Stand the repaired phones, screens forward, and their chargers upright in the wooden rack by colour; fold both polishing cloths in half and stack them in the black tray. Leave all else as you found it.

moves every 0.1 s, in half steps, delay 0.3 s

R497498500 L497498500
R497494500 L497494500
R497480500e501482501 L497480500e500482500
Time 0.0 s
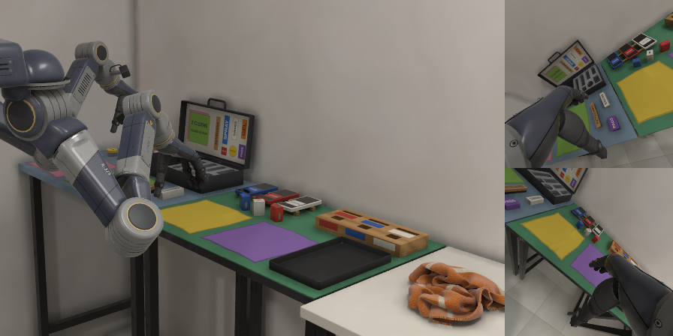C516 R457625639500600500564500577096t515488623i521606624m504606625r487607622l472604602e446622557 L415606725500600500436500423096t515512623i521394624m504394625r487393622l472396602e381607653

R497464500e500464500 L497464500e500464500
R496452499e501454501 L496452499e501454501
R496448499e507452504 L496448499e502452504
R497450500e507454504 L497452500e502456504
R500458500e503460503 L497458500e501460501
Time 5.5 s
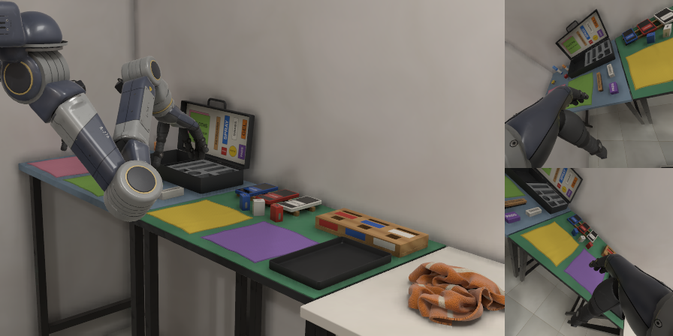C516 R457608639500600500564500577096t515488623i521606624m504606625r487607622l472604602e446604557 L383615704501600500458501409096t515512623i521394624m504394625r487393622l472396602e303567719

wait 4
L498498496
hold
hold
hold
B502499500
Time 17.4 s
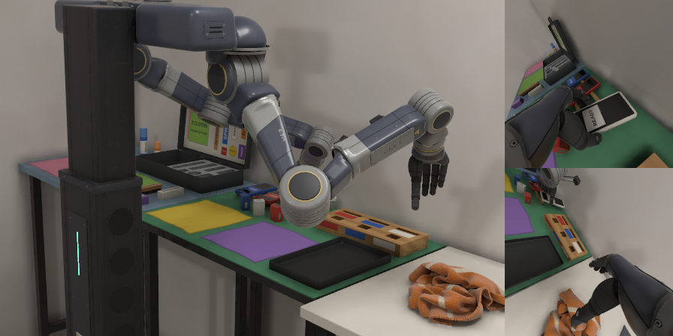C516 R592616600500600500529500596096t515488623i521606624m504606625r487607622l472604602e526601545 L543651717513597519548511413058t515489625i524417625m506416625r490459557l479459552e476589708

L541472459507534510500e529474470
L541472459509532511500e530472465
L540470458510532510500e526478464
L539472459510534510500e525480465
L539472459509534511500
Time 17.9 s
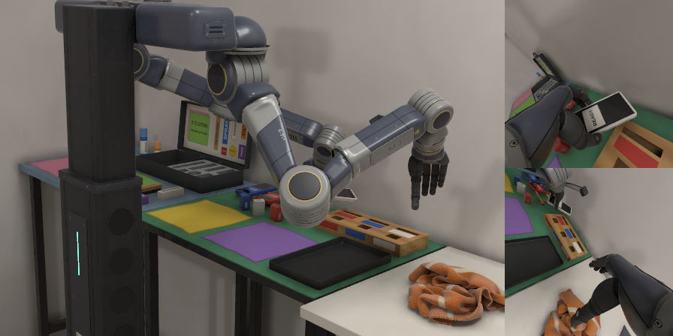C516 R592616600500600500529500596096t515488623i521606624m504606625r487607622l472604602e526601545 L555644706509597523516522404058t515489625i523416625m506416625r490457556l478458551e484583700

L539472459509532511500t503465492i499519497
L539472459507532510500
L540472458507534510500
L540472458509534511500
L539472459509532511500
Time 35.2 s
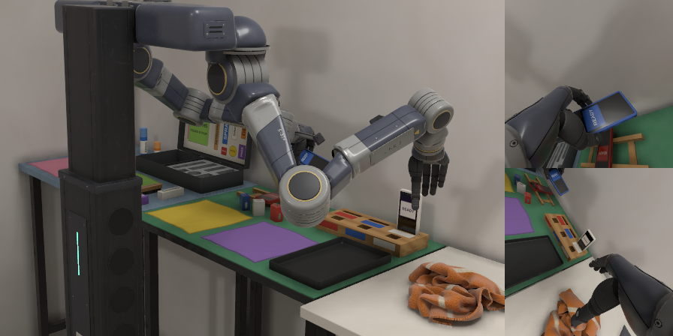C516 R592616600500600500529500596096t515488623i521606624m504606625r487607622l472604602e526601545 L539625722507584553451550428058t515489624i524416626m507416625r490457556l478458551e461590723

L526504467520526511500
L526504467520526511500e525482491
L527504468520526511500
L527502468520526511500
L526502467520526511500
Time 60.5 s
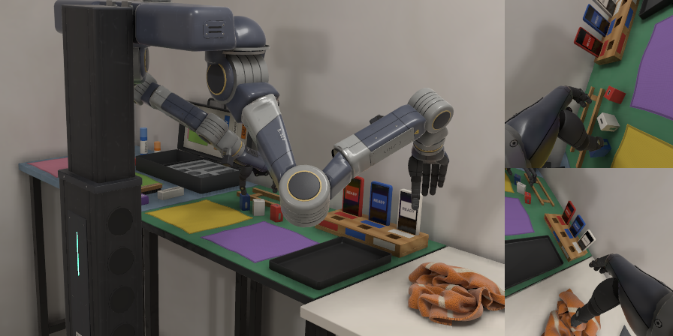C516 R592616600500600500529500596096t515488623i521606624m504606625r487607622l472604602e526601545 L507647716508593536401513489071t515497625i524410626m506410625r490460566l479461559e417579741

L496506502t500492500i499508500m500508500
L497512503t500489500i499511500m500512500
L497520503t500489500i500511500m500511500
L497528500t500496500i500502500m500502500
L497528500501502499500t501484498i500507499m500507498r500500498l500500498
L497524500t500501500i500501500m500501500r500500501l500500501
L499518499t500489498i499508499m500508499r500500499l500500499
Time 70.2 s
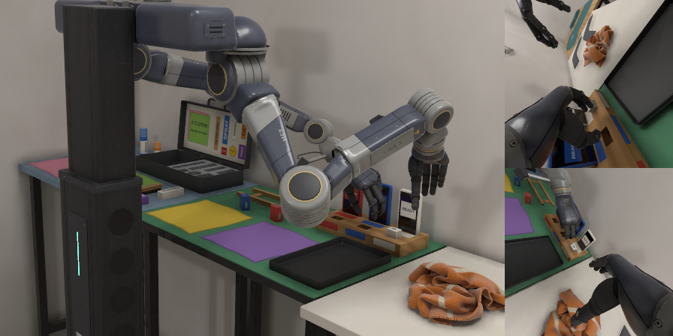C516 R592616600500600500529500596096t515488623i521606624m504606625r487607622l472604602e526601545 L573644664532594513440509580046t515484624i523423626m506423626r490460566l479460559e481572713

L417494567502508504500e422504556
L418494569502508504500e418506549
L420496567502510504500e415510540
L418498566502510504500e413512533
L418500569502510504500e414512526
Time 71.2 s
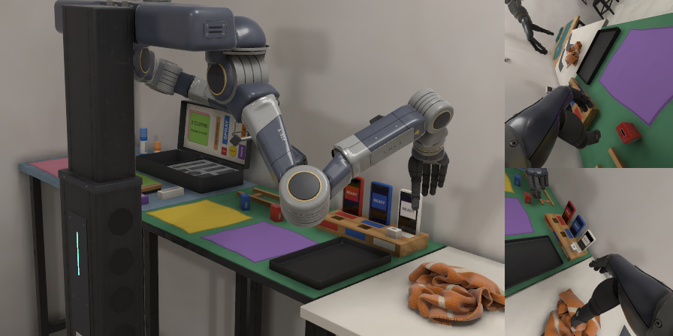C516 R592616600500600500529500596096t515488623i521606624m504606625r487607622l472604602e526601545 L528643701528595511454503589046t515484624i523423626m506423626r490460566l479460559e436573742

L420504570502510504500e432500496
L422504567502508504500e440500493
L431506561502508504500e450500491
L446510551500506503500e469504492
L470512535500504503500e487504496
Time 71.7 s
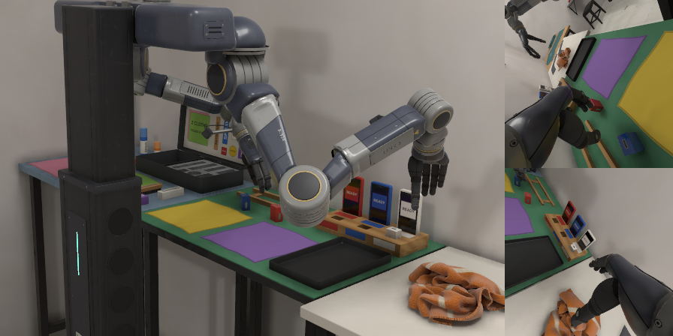C516 R592616600500600500529500596096t515488623i521606624m504606625r487607622l472604602e526601545 L503645721525596509462501592046t515484624i523423626m506423626r490460566l479460559e410574742

L486512520e499504499
Le503502500
hold
L499498499
hold
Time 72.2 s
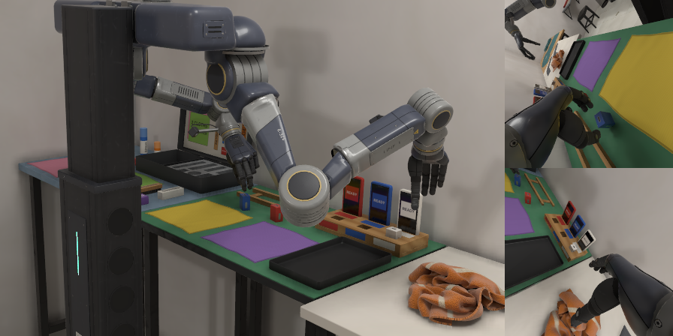C516 R592616600500600500529500596096t515488623i521606624m504606625r487607622l472604602e526601545 L496648729524597509465500594046t515484624i523423626m506423626r490460566l479460559e405575740

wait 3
L500500500
hold
hold
L501504499501504499500
L503512497501506499500
L504520496500508500500
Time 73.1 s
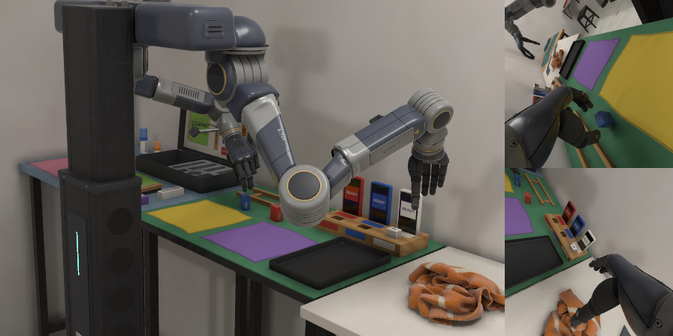C516 R592616600500600500529500596096t515488623i521606624m504606625r487607622l472604602e526601545 L496648729524597509465500594046t515484624i523423626m506423626r490460566l479460559e406575740

L506526497500510500500
L503528500
L499526499499504499500
L499518499e508506500
L499510499500500500500
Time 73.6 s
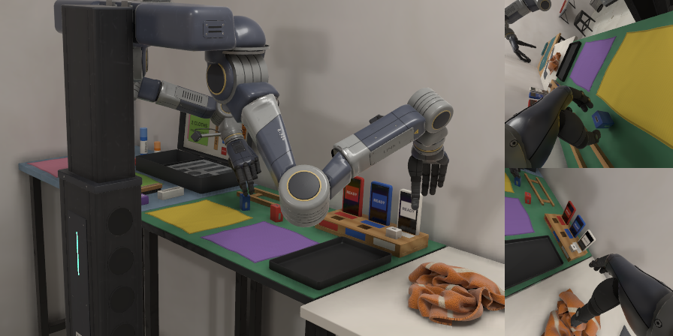C516 R592616600500600500529500596096t515488623i521606624m504606625r487607622l472604602e526601545 L497653729525597508472500596046t515484624i523423626m506423626r490460566l479460559e409579740

L497504500
hold
hold
Lt500496500i500505500m500505500
Lt500488500i500512500m500512500
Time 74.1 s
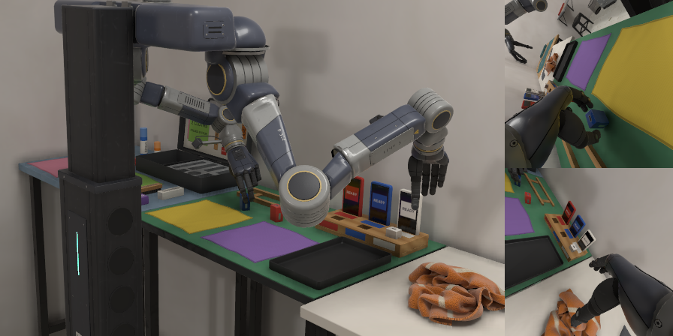C516 R592616600500600500529500596096t515488623i521606624m504606625r487607622l472604602e526601545 L497656729525597507473500596046t515484624i523423626m506423626r490460566l479460559e410580740

hold
Lt501492499i500504499m500504499
Lt502480494i499509497m499509496r500499498l500500498
Lt503467488i498516495m499515493r500500497
L499498499t503466486i498518494m499517492r500500497l501500497
L499490499t504465485i497520493m499519492r500500497
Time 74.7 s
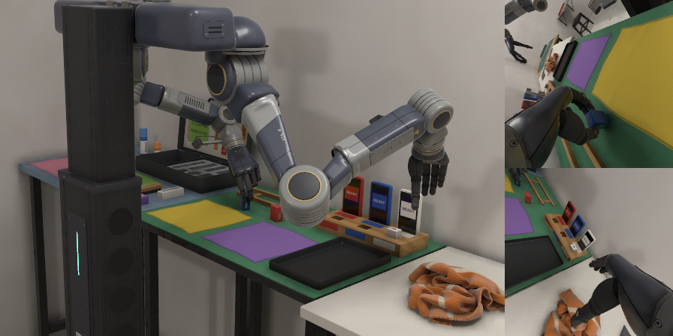C516 R592616600500600500529500596096t515488623i521606624m504606625r487607622l472604602e526601545 L497656729525597507473500596029t515476625i524432626m507432626r490460566l479460559e410580740

L497480497t504465486r500500497l501500498
L501464490t504467487i498520494m500518493r500500497l500500498
L509452481500496500500t503469488i499518495m500516494r500500497l500500498
L529452467500492500500t503472490i499516496m500514495r500499497l500500498e514474511
L551460452500490500500t502475492i498513496m499512496l500499498e536476512
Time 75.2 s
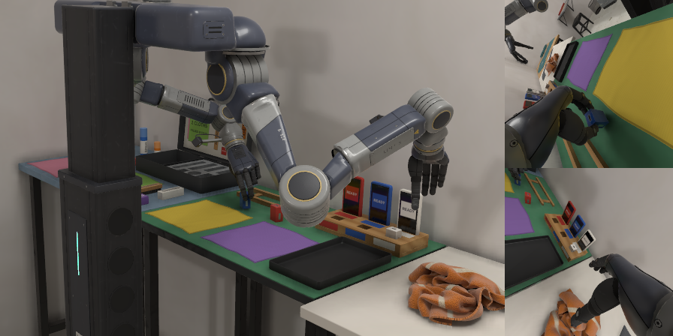C516 R592616600500600500529500596096t515488623i521606624m504606625r487607622l472604602e526601545 L497654729525597507473500596026t515473624i523432625m505433625r490460561l479460556e410579740

L568468443500490500500t502479493i498511496m499511496r500499498l500499498e555482511
L576474440501488499500t501482495i498510497m499509497e568482510
L579476437501486499500t501484496r500499499l500499499e572484505
L579476437499486499500t501481494i499511497m500510496e576482501
L578478439499486499500t502477493i499512497m500511496r499499499
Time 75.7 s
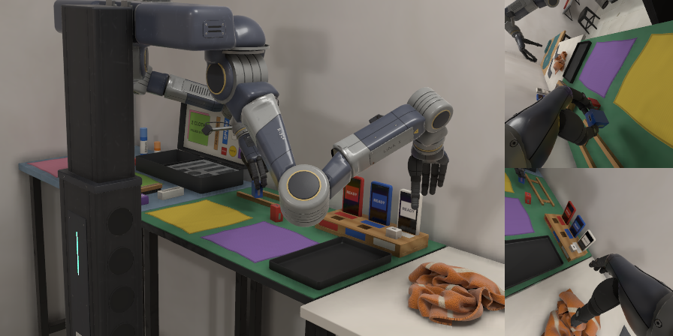C516 R592616600500600500529500596096t515488623i521606624m504606625r487607622l472604602e526601545 L510643717524597509465500594026t515474624i524432625m506432625r490459557l479459552e420572743

L578480439501486499500t502474491i499513496m500512495r499499499
L581486439500486497500t503471490i498515496m499514495r500499499e589482482
L581494439499486499500e591486474
L579504440500486500500r500499500e591492465
L578510439501486499500t503472491m500513495e591494457
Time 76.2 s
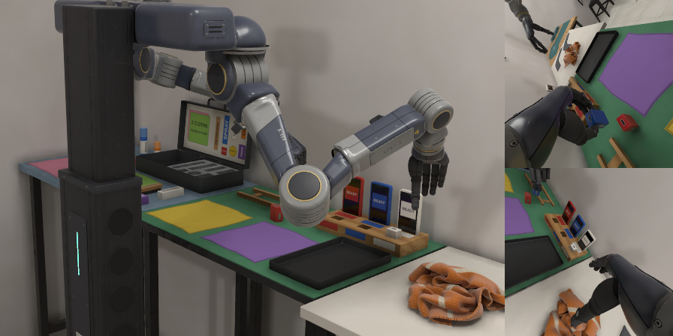C516 R592616600500600500529500596096t515488623i521606624m504606625r487607622l472604602e526601545 L533637700523597512453500588026t515474624i524433625m507433625r490458556l478458551e444566741

L578512439500486497500t502474491i499513496m500512495e586498450
L579512440500486497500t502475492m500511496e582500443
L578514441501486499500t502477493i499511497m499510496e579504434
L576514443501486499500t502478493e575508427
L567516453500488497500t502479493i498510497e559514432
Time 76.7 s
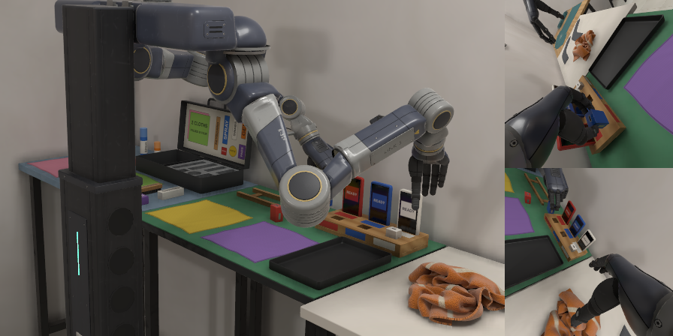C516 R592616600500600500529500596096t515488623i521606624m504606625r487607622l472604602e526601545 L554639684521597515442500582026t515474624i524433625m506433625r490457556l478458551e464565732

L553520468500490497500t502479494m500509497
L531518485
L513514498500498500500t502475492i499512496m500511495
L503508503i499513496
hold
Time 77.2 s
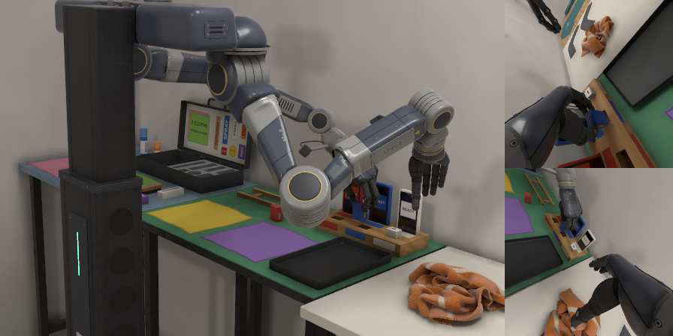C516 R592616600500600500529500596096t515488623i521606624m504606625r487607622l472604602e526601545 L574643670520597517433500574026t515474624i523433625m506433625r490457556l478458551e482567714

L497498503501500499500t503473491m499512496
Lt503472490i498514496m499513495
hold
hold
hold
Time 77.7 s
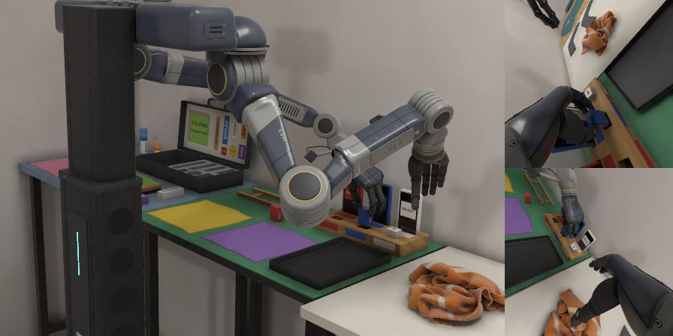C516 R592616600500600500529500596096t515488623i521606624m504606625r487607622l472604602e526601545 L576646670519597517432500574026t514474624i524433625m506433625r490457556l478458551e483569711

hold
L494496500t503474491i498514496
Lm500512496
hold
Lt503475492i499513496
hold
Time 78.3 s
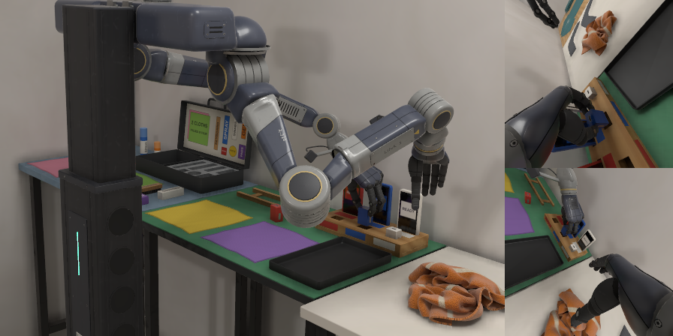C516 R592616600500600500529500596096t515488623i521606624m504606625r487607622l472604602e526601545 L576646670519596518433500574026t515474624i524433625m506433625r490457556l478458551e483569711

Lt503476493m499512496
L497502500499500499500
L497504500t503477493i498512497m499511496
L496506502497500500500
L496508502t502477493i498511497m500510496
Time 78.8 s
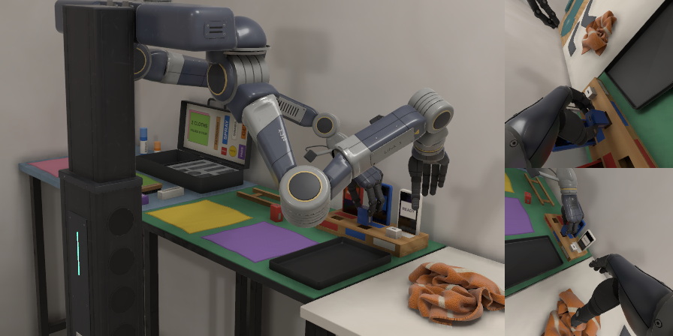C516 R592616600500600500529500596096t515488623i521606624m504606625r487607622l472604602e526601545 L576645670519596518432500574026t515474624i524433625m507433625r490457556l478458551e483569711

L496508502499500499500t502478493
L497508500
L497508500
L497508497t502476492i499512496m499511496
L497508497
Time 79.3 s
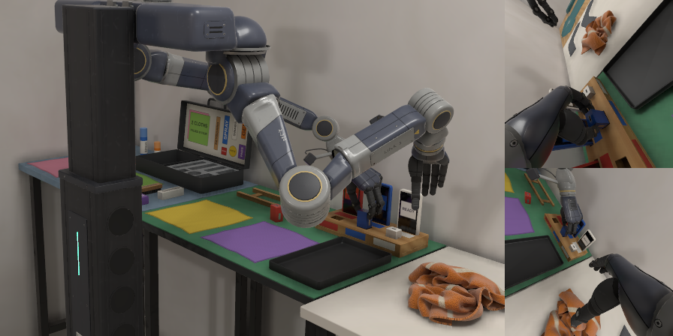C516 R592616600500600500529500596096t515488623i521606624m504606625r487607622l472604602e526601545 L576648670520597516433502574026t515474624i523433625m507433625r490457556l478458551e482572711

L497508500
L496508502t503475492i498513497
L497508500t503474491i498513496m499512495
L497508500
L497508500
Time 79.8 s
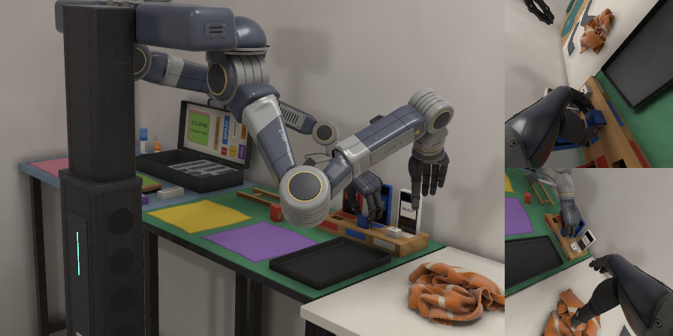C516 R592616600500600500529500596096t515488623i521606624m504606625r487607622l472604602e526601545 L576651670520597516433502574026t515474624i524433625m506433625r490457556l478458551e482574710

L497506500m500512496
L496506499
hold
hold
Lt502481495i499510498m499509497
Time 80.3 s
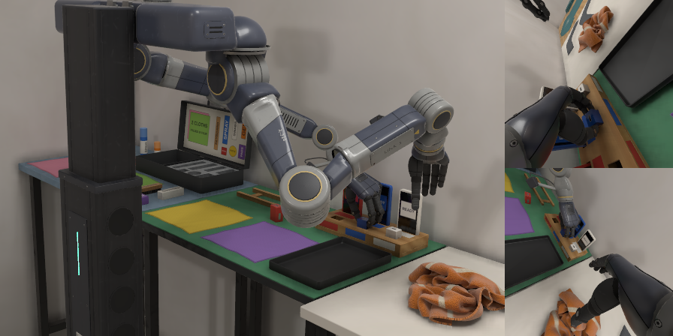C516 R592616600500600500529500596096t515488623i521606624m504606625r487607622l472604602e526601545 L576653670520597516433502574026t515474624i524433625m506433625r490457556l478458551e482576709

Lt501493499i500503499m500503499
Lt500501500i500499500m500499500
Lt500502500i500498500m500498500
Lt500503500i500497500m500497500
Lt500504500i500496500m500496500
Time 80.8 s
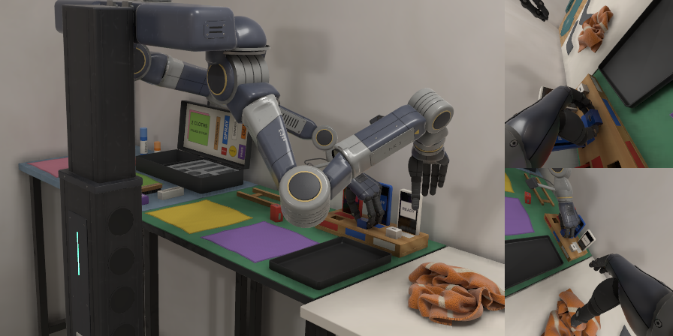C516 R592616600500600500529500596096t515488623i521606624m504606625r487607622l472604602e526601545 L576654670520597516433502574028t515475624i524432625m506432626r490457556l478458551e482576709

Lt500507500i500492500m500493500r500502503l500501501
Li500491500r500503504l501502505
Lr500500505l500501504
Li500499500r500501503l500501503
L497496500i500502500r500500502l500500502
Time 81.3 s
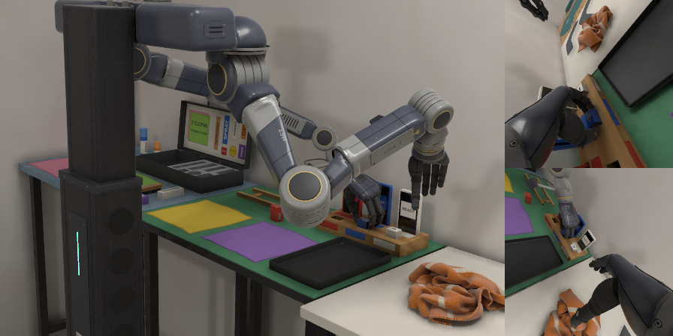C516 R592616600500600500529500596096t515488623i521606624m504606625r487607622l472604602e526601545 L576654670520597516433502574042t515481624i524424625m506425626r490458558l478459552e482576709

L494484497i500503500r500500502
L487472496r500500502l501500502e500476514
L475462501500502500500r500500502e492464528
L456458508500504500500r500500502l500500502e481460543
L438468524500506500500r500500502e463468556
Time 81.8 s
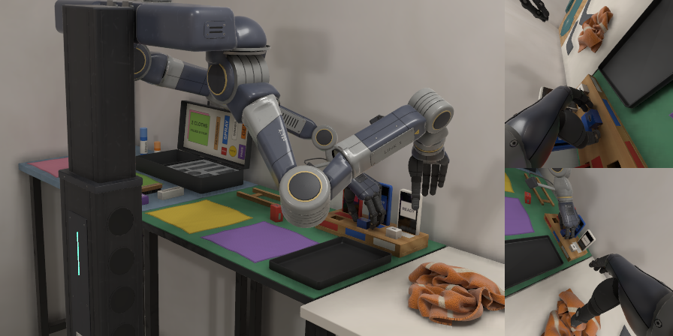C516 R592616600500600500529500596096t515488623i521606624m504606625r487607622l472604602e526601545 L576653670520597516433502574046t515483624i524422625m506423626r490459562l478460557e482576710

L427482539500508500500l500500501e451480561
L421490549500508500500
L418492552501510501500
L419494553501510501500e428500553
L421496552500510503500e426502546
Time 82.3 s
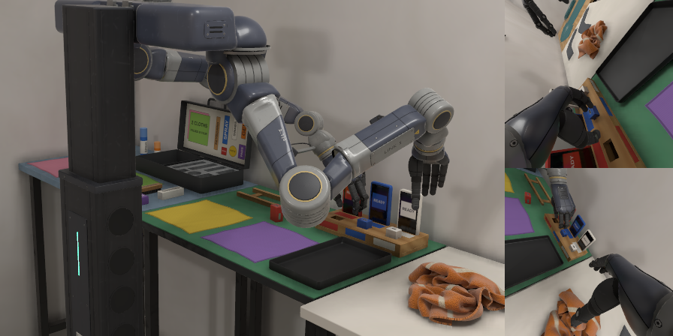C516 R592616600500600500529500596096t515488623i521606624m504606625r487607622l472604602e526601545 L563644674521597515436502577045t515484624i524423625m506423626r490459565l478460559e474566723

L421500552500510503500e423508540
L421504552500510500500e417514535
L419506553501510501500e414516529
L422506553500508503500e416516522
L431510550499508501500e424520513
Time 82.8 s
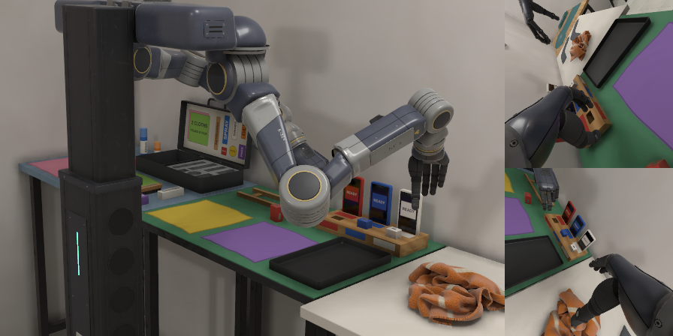C516 R592616600500600500529500596096t515488623i521606624m504606625r487607622l472604602e526601545 L539643690522597514444501583045t515484624i524423625m506423626r490459566l478461559e448566740

L442514544500508500500e435518507
L463514531e462512502
L482512519501502501500e482512499
L492508509e494512497
Le501504499
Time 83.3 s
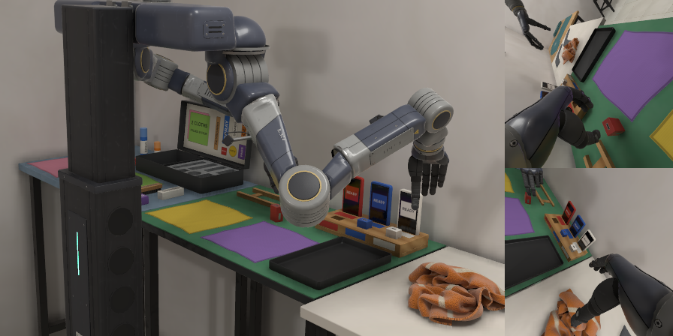C516 R592616600500600500529500596096t515488623i521606624m504606625r487607622l472604602e526601545 L521646703523596512450501587045t515484624i524423625m506423626r490459566l478461559e429570743

hold
hold
hold
L497508500
L499518499
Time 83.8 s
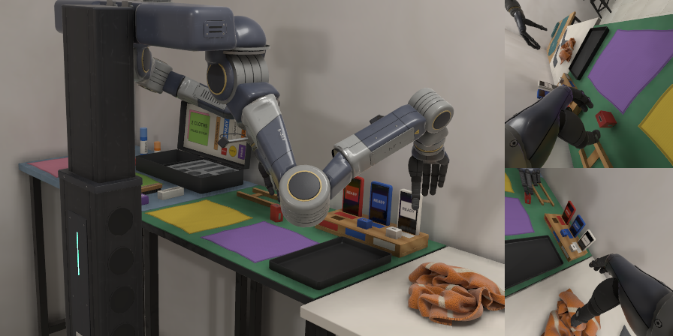C516 R592616600500600500529500596096t515488623i521606624m504606625r487607622l472604602e526601545 L520648705523597513451500587045t515484624i524423625m506423626r490459566l478461559e428572743

L499530499
L499536499500498500500
L499530499e510512496
L497518500e506508497
L497508500
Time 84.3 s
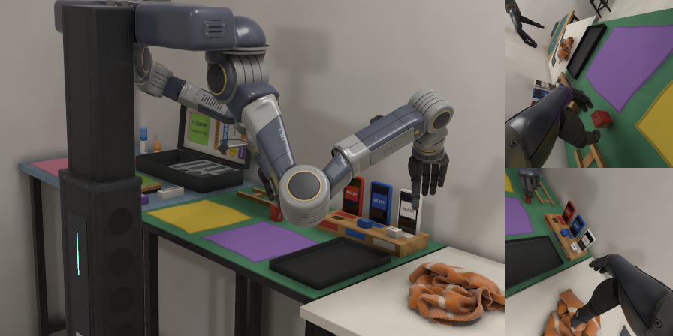C516 R592616600500600500529500596096t515488623i521606624m504606625r487607622l472604602e526601545 L520653705523597513451500587045t515484624i524423625m506423626r490459566l478461559e428575742

hold
hold
Lt500496500i500504500m500505499
Lt500488500i500512500m500512499
Lt500492500i500508500m500508500
Lt501491498i499504499m500504499r500500499
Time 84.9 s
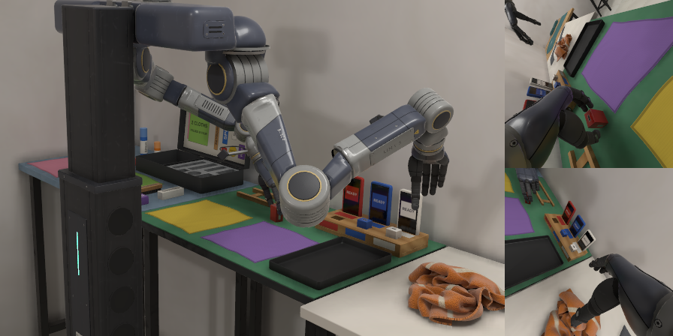C516 R592616600500600500529500596096t515488623i521606624m504606625r487607622l472604602e526601545 L520657705522597513450500587045t515483624i524424625m506423626r490459566l478461559e429577741

Lt502480494i498508497m499508496r500500497l501500498
Lt504468488i498515495m499514493
L499496499t503468488i498517495m499515494r500500497l501500497
L499492499t503467487i498519495m500517494r500500497
L499484499l500500498
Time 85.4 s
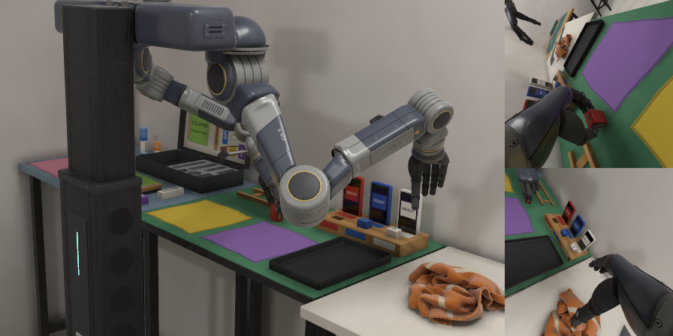C516 R592616600500600500529500596096t515488623i521606624m504606625r487607622l472604602e526601545 L520657705522597513450500587027t515473623i523431625m506432624r490459564l479461558e429577741

L497468494i498519494r500500497l500500498
L503454489500498500500i498517494l500499498
L522454480500496500500t503469488i498516495m498515494r500499497l500499498e530462506
L545460471500492500500t503472490i499514496m499514495l500499498e554462501
L564470467500490500500t503474491i499513496m499513495l500499498e571472493
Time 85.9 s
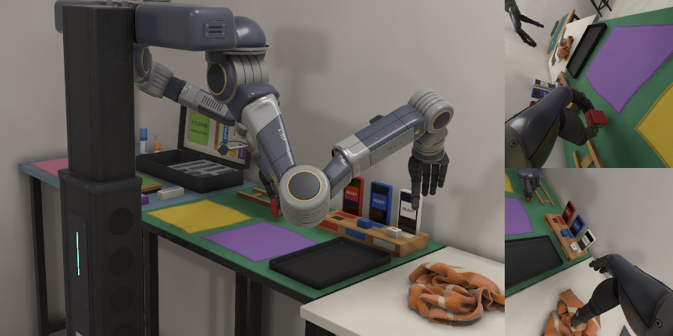C516 R592616600500600500529500596096t515488623i521606624m504606625r487607622l472604602e526601545 L520652704522597513450500587026t514473624i523433625m507432625r490459560l479460554e429575742

L577478466500488500500t503475491m500512495r499499498e582480484
L581484464500486500500t503476492i498512496l500499499e583482477
L580490463500486500500t503477493i498511497m499511496r500499499e581488470
L580496463500488497500i499512497m499512496e580496463
L577500466500488497500t503475492r500499500e575500458
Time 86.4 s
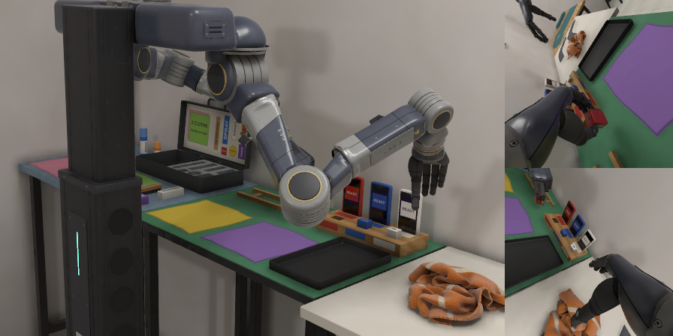C516 R592616600500600500529500596096t515488623i521606624m504606625r487607622l472604602e526601545 L539643695520597515441500581026t514474624i524433625m507432625r490458556l478458551e449565740

L567506473501490499500e560506460
L550510482501492499500e547510465
L530512492
L511510500499498499500
L500506503
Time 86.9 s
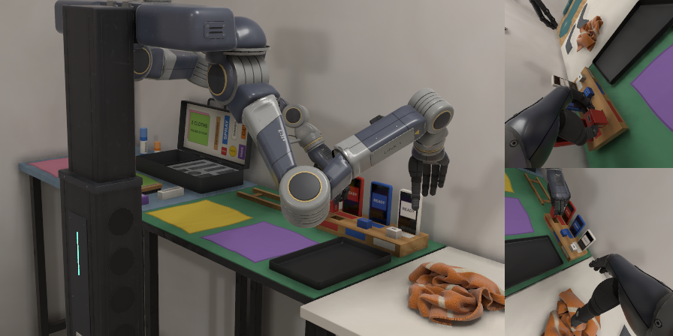C516 R592616600500600500529500596096t515488623i521606624m504606625r487607622l472604602e526601545 L559644687518597517433499574026t515474624i524432625m507432625r490457556l478458551e468565729

hold
L497498500501500499500
hold
hold
hold
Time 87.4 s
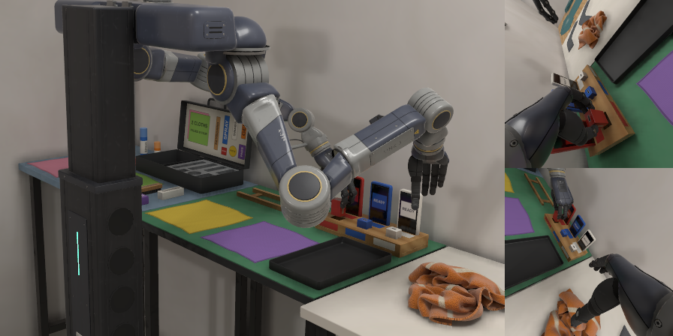C516 R592616600500600500529500596096t515488623i521606624m504606625r487607622l472604602e526601545 L560646687519597517432500574026t515474624i524432625m507432625r490457556l478458551e469567728

hold
L496500502
L496502502499498499500
L496506502500496497500
L496508502
L496508502
L496508502
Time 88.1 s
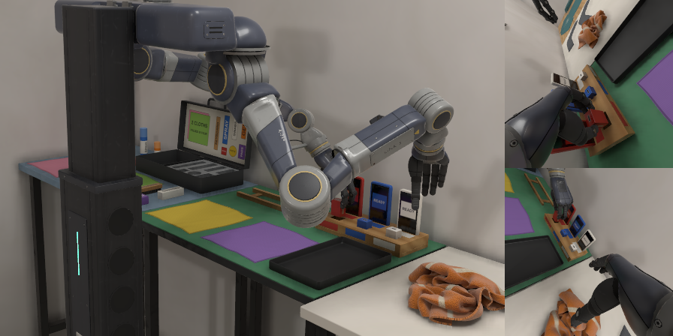C516 R592616600500600500529500596096t515488623i521606624m504606625r487607622l472604602e526601545 L560646687519597517432501573026t515474624i524432625m507432625r490457556l478458551e469567728

L497508500
L497508500
L497508500
L497508500
L497508500
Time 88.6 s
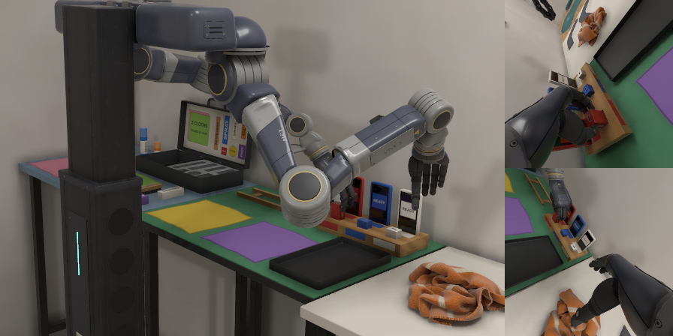C516 R592616600500600500529500596096t515488623i521606624m504606625r487607622l472604602e526601545 L560649687520596518431501573026t515474624i524432625m507432625r490457556l478458551e468569728

L497508500
L499508499
L497508500
L497506500
L497506500
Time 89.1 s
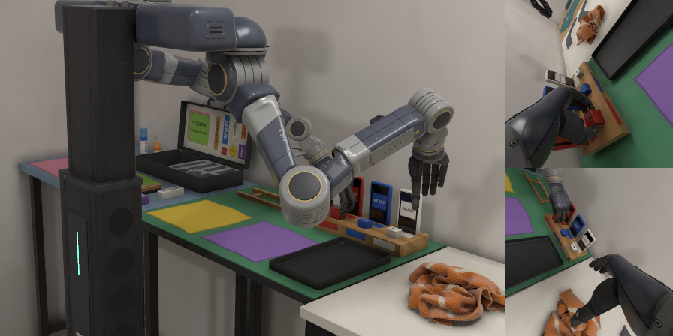C516 R592616600500600500529500596096t515488623i521606624m504606625r487607622l472604602e526601545 L560652687520596518431501573026t515474624i524432625m507432625r490457556l478458551e468571727

hold
hold
L497500500
hold
hold
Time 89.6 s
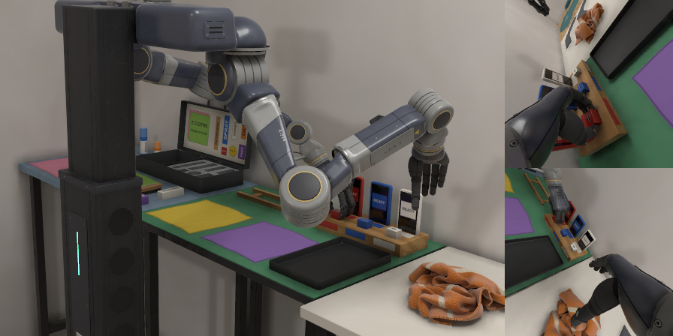C516 R592616600500600500529500596096t515488623i521606624m504606625r487607622l472604602e526601545 L560654687520596518431501573026t515474624i524432625m507432625r490457556l478458551e468573726

Rm500499500
Ri498500500m500485500r500492501l500499501
Ri496500500m500453485r500462496l502480507
Ri495500500m501446465r502438471l505448498
Rm502461454r502449450l507439471
Ri498500500m502484466r503477453l505462452
Rl502489465
Rl500501484
